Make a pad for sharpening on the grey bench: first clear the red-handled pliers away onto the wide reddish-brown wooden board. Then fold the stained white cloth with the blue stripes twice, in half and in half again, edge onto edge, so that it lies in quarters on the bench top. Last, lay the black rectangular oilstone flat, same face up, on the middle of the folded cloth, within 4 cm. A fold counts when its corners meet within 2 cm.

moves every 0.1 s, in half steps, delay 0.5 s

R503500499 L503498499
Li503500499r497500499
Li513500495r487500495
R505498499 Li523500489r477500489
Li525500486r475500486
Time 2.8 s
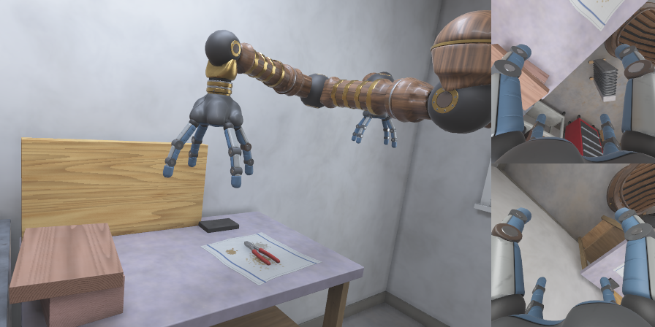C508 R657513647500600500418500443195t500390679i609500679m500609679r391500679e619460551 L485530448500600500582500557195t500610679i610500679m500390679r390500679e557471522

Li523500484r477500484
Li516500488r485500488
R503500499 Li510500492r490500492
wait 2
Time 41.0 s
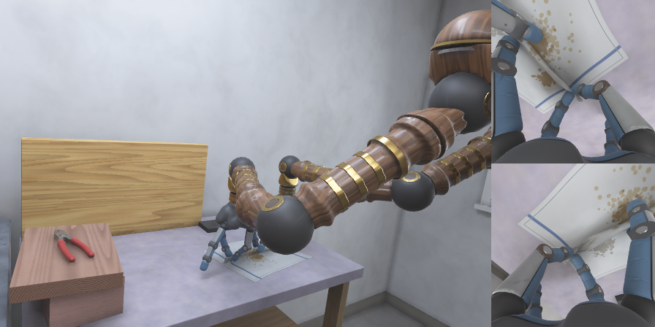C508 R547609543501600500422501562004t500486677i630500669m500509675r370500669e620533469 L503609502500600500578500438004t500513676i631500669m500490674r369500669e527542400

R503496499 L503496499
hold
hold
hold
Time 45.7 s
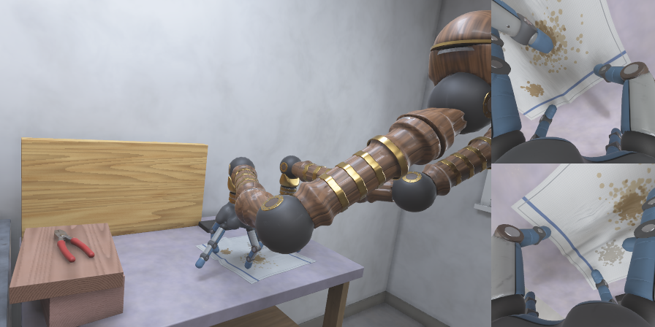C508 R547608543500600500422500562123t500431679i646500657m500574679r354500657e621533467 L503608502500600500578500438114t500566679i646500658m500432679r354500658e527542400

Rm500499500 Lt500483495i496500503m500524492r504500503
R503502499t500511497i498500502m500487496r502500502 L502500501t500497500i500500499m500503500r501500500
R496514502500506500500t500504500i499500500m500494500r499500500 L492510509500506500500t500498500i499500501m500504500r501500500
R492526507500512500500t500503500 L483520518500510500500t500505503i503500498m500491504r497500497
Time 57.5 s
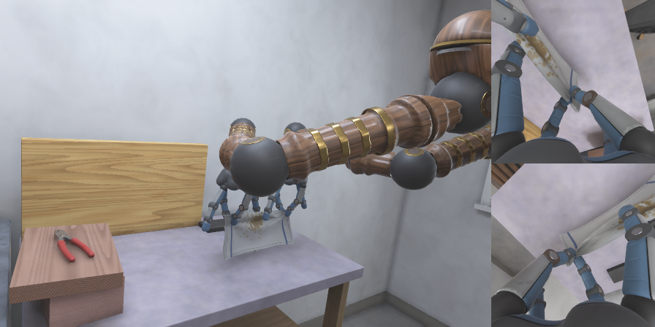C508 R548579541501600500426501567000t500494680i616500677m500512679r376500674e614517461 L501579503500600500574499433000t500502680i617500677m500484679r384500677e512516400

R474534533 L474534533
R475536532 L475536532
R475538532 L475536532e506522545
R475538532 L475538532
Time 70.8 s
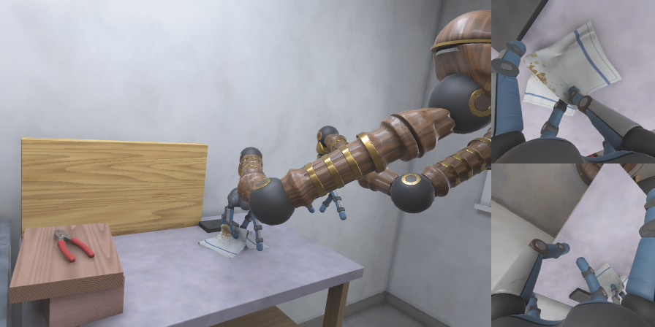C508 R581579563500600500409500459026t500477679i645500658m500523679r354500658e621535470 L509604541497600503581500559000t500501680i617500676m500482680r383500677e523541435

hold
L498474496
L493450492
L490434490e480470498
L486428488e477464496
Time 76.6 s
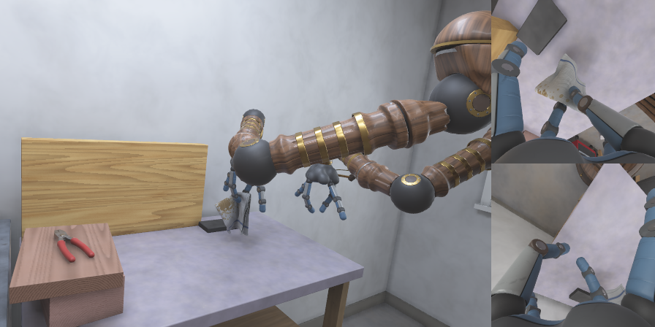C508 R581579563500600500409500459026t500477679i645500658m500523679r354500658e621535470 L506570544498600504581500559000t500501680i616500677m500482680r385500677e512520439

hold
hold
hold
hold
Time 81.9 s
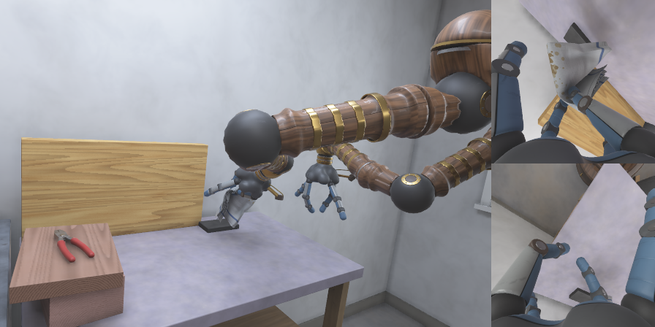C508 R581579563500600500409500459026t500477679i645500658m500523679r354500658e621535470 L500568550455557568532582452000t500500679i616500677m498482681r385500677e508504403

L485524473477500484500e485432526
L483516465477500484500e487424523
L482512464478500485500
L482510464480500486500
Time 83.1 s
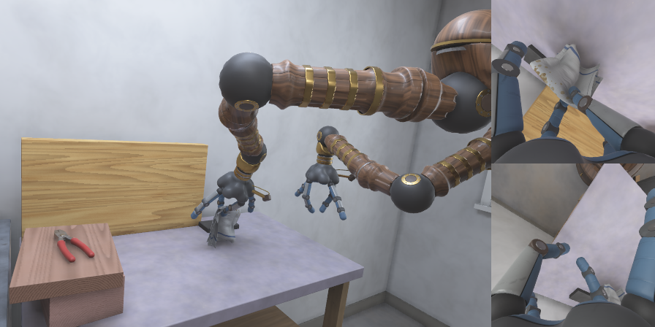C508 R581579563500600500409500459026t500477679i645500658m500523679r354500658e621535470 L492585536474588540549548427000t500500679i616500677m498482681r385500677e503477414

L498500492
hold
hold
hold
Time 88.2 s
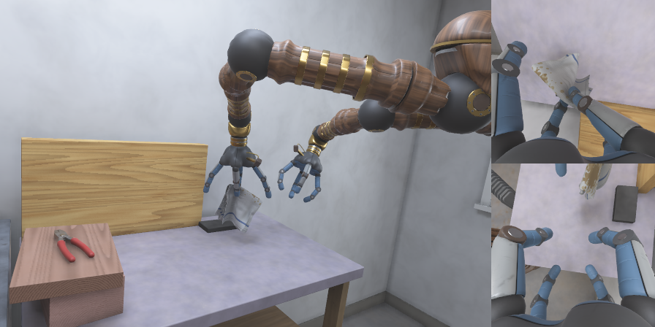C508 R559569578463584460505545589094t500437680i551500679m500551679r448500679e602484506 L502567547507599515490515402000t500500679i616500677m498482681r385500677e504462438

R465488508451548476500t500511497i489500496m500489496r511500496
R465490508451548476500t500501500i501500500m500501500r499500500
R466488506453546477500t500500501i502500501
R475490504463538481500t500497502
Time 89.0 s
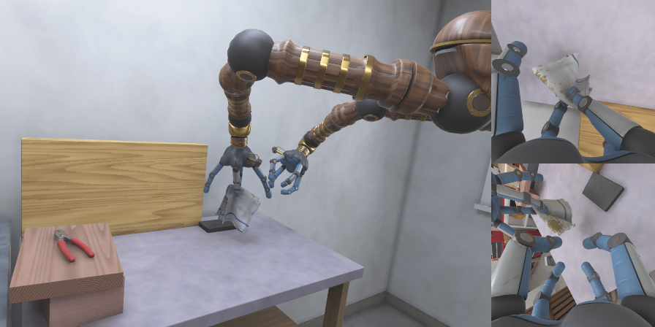C508 R541563583448564444573568510060t500458677i537500676m500537676r463500676e607476530 L502567547506599515490515402000t500500679i616500677m498482681r385500677e504462438

R503498499
hold
hold
hold
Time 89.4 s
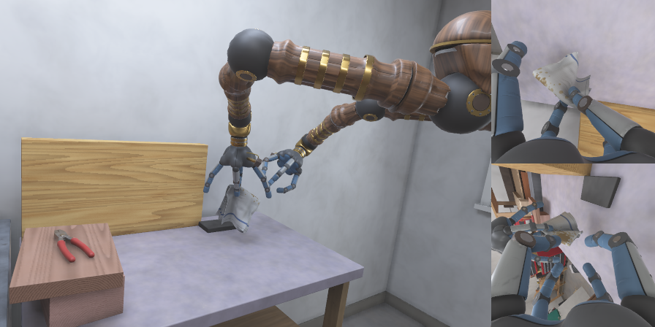C508 R536562584442558442579558480070t500455679i544500679m500544679r456500679e609476534 L502567547507599515490515402000t500500679i616500677m498482681r385500677e504462438

hold
hold
hold
hold
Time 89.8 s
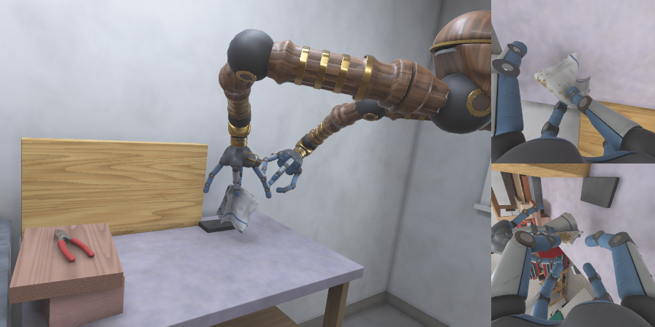C508 R536562584441558443579558478070t500455679i545500679m500544679r456500679e609476534 L502567547507599515490515402000t500500679i616500677m498482681r385500677e504462438

hold
hold
hold
Lm501547462
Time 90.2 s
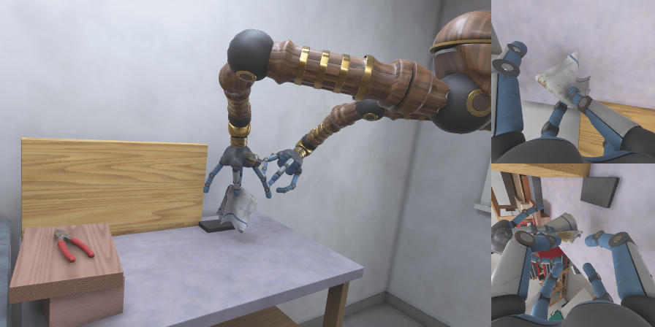C508 R536562584441558443579558478070t500455679i545500679m500544679r456500679e609476534 L502567547507599515490515402000t500500679i616500677m499482681r385500677e504462438

hold
hold
hold
hold
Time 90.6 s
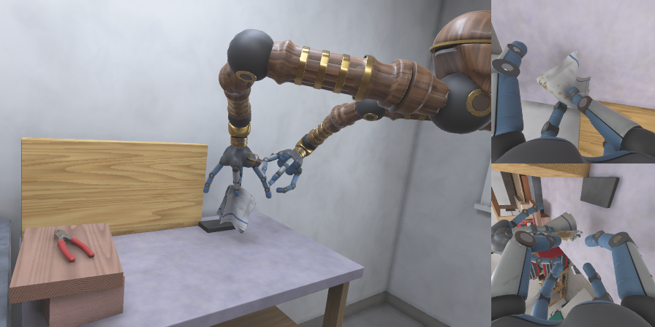C508 R536562584441558443579558478070t500455679i545500679m500544679r456500679e609476534 L502567547507599515490515402000t500500679i616500677m499482681r385500677e504462438

hold
hold
hold
hold
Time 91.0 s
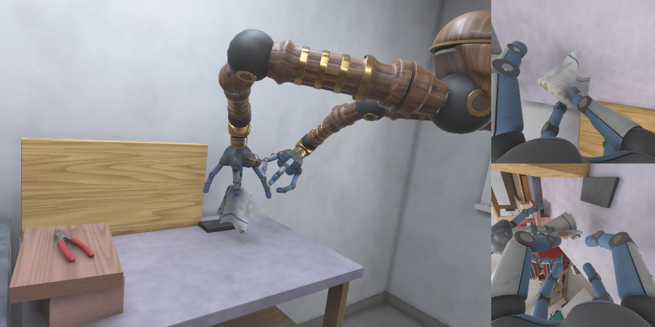C508 R536562584441558443579558478070t500455679i545500679m500544679r456500679e609476534 L502567547507599515490515402000t500500679i616500677m499481681r385500677e504462438

hold
hold
hold
hold
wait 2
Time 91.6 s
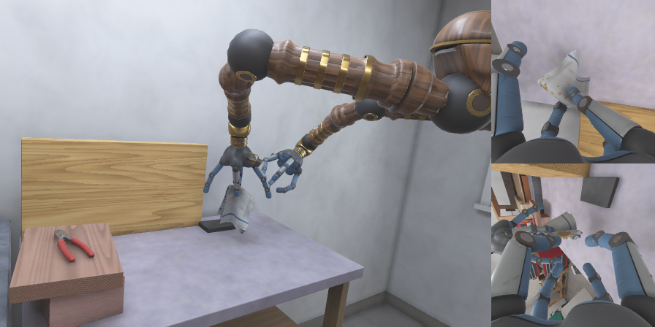C508 R536562584441558443579558478070t500455679i545500679m500544679r456500679e609476534 L502567547507599515490515402000t500500679i616500677m499481681r385500677e504462438

hold
hold
hold
hold
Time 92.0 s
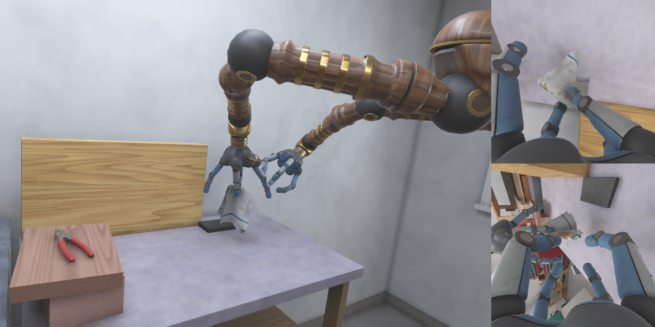C508 R536562584441558443579558478070t500455679i545500679m500544679r456500679e609476534 L502567547507599515490515402000t500500679i616500677m499481681r385500677e504462438

hold
hold
hold
hold
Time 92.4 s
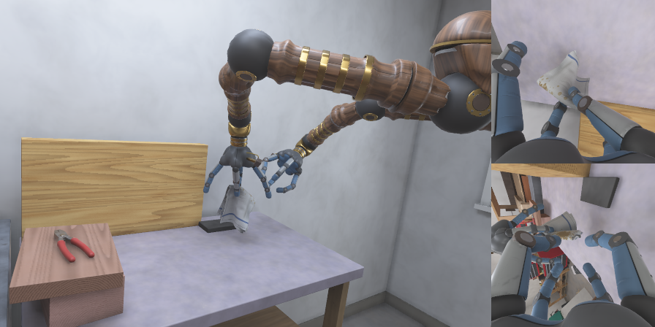C508 R536562584441558443579558478070t500455679i545500679m500544679r456500679e609476534 L502567547507599515490515402000t500500679i616500677m499481681r385500677e504462438

hold
hold
hold
hold
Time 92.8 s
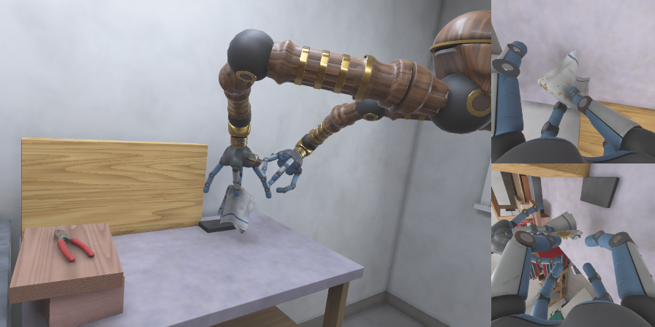C508 R536562584441558443579558478070t500455679i545500679m500544679r456500679e609476534 L502567547507599515490515402000t500500679i616500677m499481681r385500677e504462438

R495510488489502503500t500504500i496500500m500497500r503500500
R489524475477506503500t500504499i494500499m500495499r505500499
R484534468467510504500t500513495i481500493m500482494r518500494
R478540462462510506500t500501500i499500500m500499500r501500500
R476540461462510506500t500508498i490500497m500490497r510500497
R479536460465512505500t500495502i508500503m500507503r493500503e516576516
R482528464475508504500t500497501i506500502m500505502e513566501
R482520467486504504500e509552501
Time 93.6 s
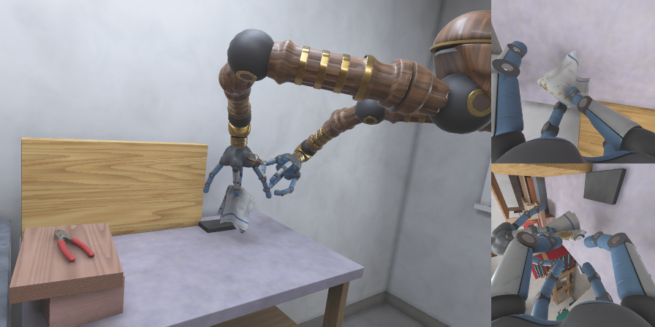C508 R534564581440552439577557471065t500458679i542500679m500542679r458500679e610479536 L502567547506599515490515402000t500500679i616500677m499481681r385500677e504462438

R483514474t500498501e505542491
R482514476
R480512475500502500500
R480510475e504528493
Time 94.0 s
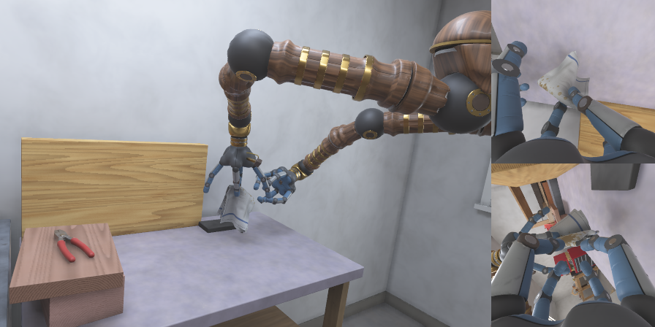C508 R527573572432530432572547449053t500463677i535500677m500535677r465500677e613492541 L502567547506599515490515402000t500500679i616500677m499481681r385500677e504462438

R483510477e505534491
R486508480e505528499
R492504486e505520503
hold
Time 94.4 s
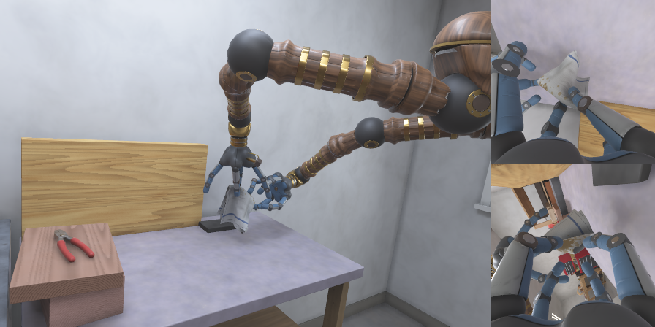C508 R522577566431526432571546446061t500459679i541500679m500540679r460500678e613500538 L502567547507599515490515402000t500500679i616500677m499481681r385500677e504462438

R504498498
hold
hold
hold
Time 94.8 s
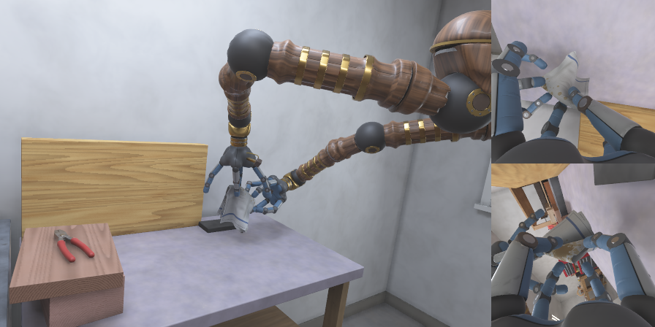C508 R517579562431526432571546446061t500459679i541500679m500540679r460500678e613503535 L502567547507599515490515402000t500500679i616500677m499481681r385500677e504462438

hold
hold
R505496499
hold
hold
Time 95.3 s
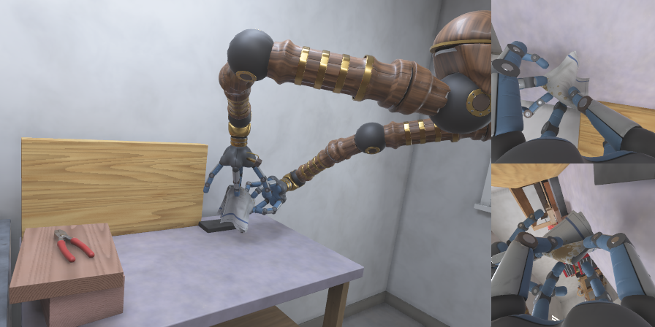C508 R517580561431526433570546446061t500459679i541500679m500540679r460500678e613504534 L502567547507599515490515402000t500500679i616500677m499481681r385500677e504462438

hold
Rt500504500i496500500m500497500r503500500
Rt500505500i495500500m500496500r504500500
Rm500496500
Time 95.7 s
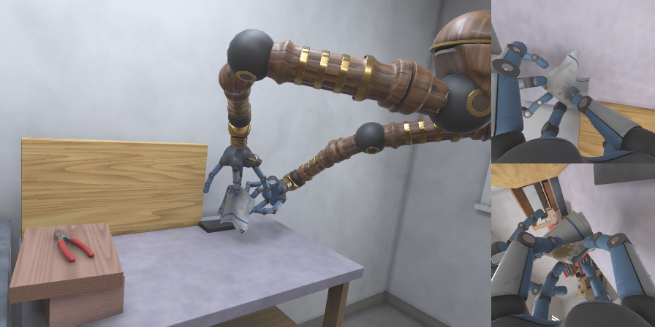C508 R517579561431526433570546446061t500459679i541500679m500540679r460500678e613504534 L502567547507599515490515402000t500500679i616500677m499481681r385500677e504462438

Rt500505500i495500500m500496500r504500500
Rt500505500i495500500m500496500r504500500
Ri495500500m500496500r504500500
Rt500505500i495500500m500496500r504500500
Rt500505500i495500500m500496500r504500500
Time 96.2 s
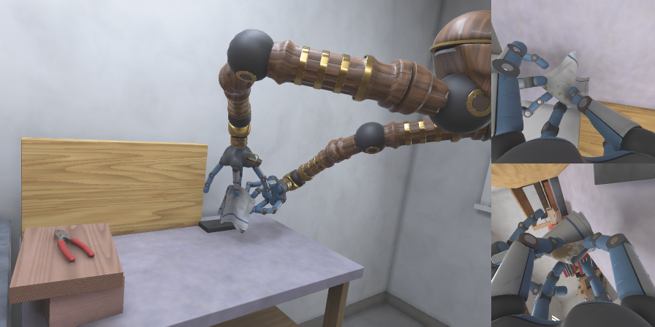C508 R517579561431526433570546446058t500461679i539500679m500539679r461500678e613504534 L502567547507599515490515402000t500500679i616500677m499481681r385500677e504462438

Ri495500500m500496500r504500500
Rt500505500i495500500m500495500r504500500
Rt500505500i495500500m500495500r504500500
Ri495500500m500495500r504500500
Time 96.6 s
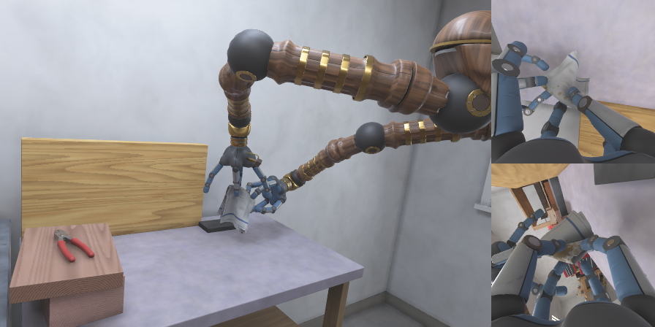C508 R517579561431526433570546446046t500468679i533500679m500534679r466500678e613504534 L502567547507599515490515402000t500500679i616500677m499481681r385500677e504462438

Rt500505500i495500500m500495500r504500500
Rt500505500i494500500m500495500r505500500
Rt500505500i494500500m500495500r505500500
Rt500505500i494500500m500495500r505500500
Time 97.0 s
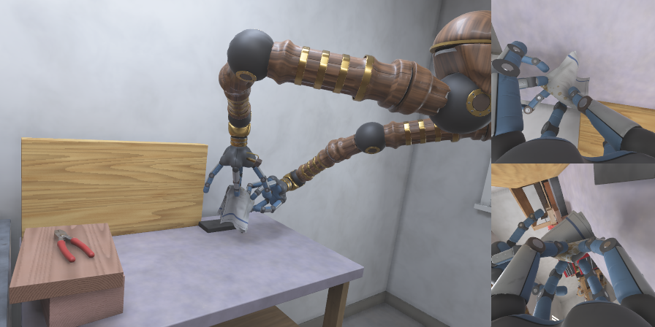C508 R517579561431526433570546446036t500473679i527500679m500529679r471500679e613504534 L502567547507599515490515402000t500500679i616500677m499481681r385500677e504462438

Rt500505500i494500499m500495500r505500500
Rt500505500i494500499m500495500r505500500
Rt500506500i494500500m500494500r505500500
Rt500506500i495500500m500494500r506500500
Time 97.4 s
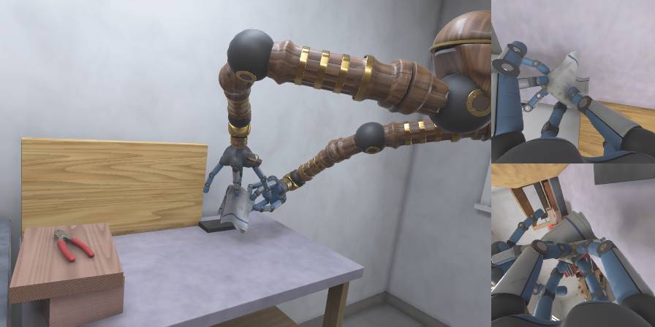C508 R517579561431526433570546446026t500479679i523500679m500525679r474500679e613504534 L502567547507599515490515402000t500500679i616500677m499481681r385500677e504462438

Rt500506499i494500499m500494499r506500499
Rt500507499i493500499m500493499r507499499
Rt500503498i492500499m500492498r509499498
Ri497500498m500492498r504499498
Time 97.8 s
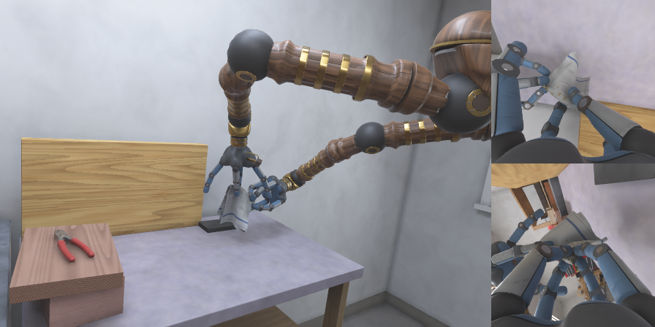C508 R517579561431526433570546446014t500485679i515500679m500518679r480500679e613504534 L502567547507599515490515402000t500500679i616500677m499481681r385500677e504462438

Rt500514493i484500491m501484491r516499491
Rt500526485i469500477m501469478r531499479
Rt500535476i455501463m501457464r543498466
Rt500534475i455502462m502457463r544496464
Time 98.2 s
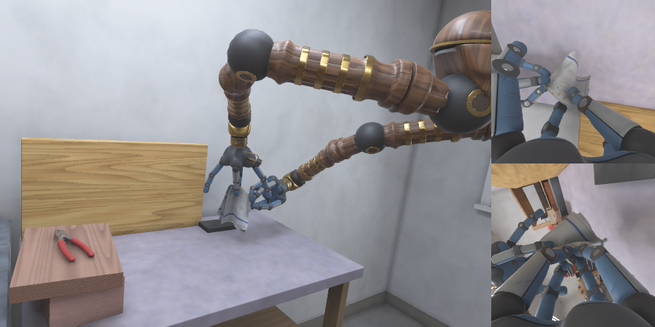C508 R517579561431526433570546446008t500488681i513500680m500515680r482501681e613504534 L502567547507599515490515402000t500500679i616500677m499481681r385500677e504462438

hold
hold
R505496499503500499500
R507488500509500496500
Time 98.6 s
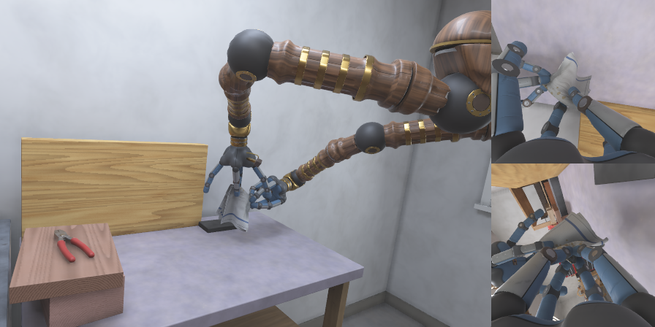C508 R517579561431526433570546446002t500490680i510498680m498512680r486504680e613504534 L502567547507599515490515402000t500500679i616500677m499481681r385500677e504462438

R507480500516500493500
R509474501525498489500
R509468501530498487500
R507464500531498486500
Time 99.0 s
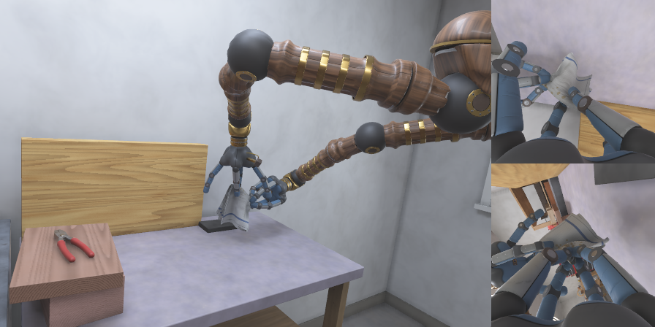C508 R517579561431526433570546446001t500491680i510499680m498511679r486504679e613504534 L502567547507599515490515402000t500500679i616500677m499481681r385500677e504462438

R508466498531498486500
R506468497531498486500
R504470498529498486500
R504476498521500491500e494478466
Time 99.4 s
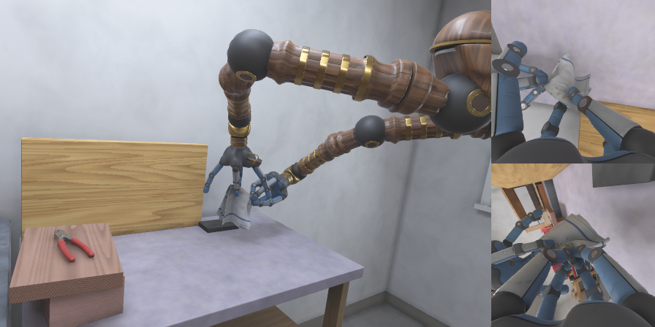C508 R518577562433538436573548452001t500491680i510499680m498511679r486504679e608497526 L502567547507599515490515402000t500500679i616500677m499481681r385500677e504462438

R504484498515500495500
R503490499
R503496499503500499500
hold
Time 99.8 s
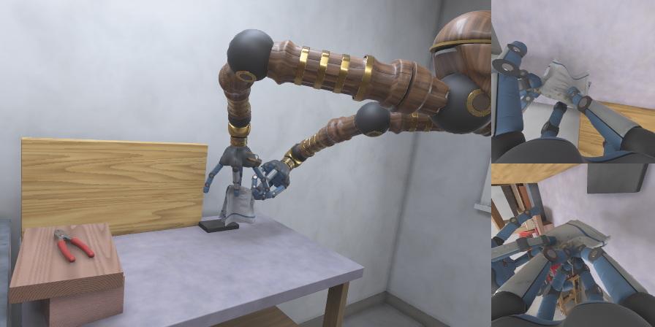C508 R520570562439559447579550464001t500491680i510499680m498511679r486504679e603487511 L502567547507599515490515402000t500500679i616500677m499481681r385500677e504462438

hold
hold
hold
hold
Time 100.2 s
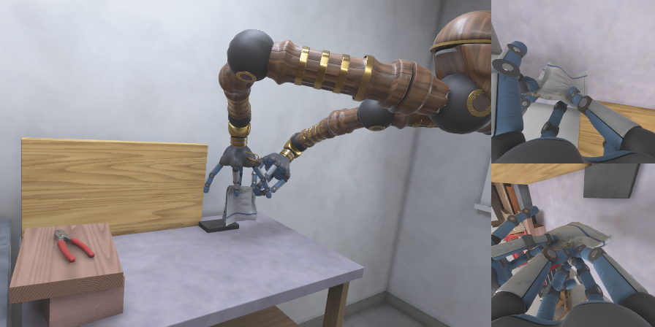C508 R520567562442568454582549470001t500491680i510499680m498511679r486504679e602483505 L502567547507599515490515402000t500500679i616500677m499481681r385500677e504462438

hold
hold
hold
hold
